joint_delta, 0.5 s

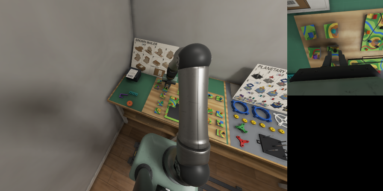R joints -27 43 -12 96 13 42 8, 562 177 59, 0 0 -100, 1 -100 0, 22. Torso joints 525. Base. Camera -2 176 724, 51 20 -84, 37 -93 0

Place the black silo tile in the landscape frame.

R504516505502503481497500 B500500500
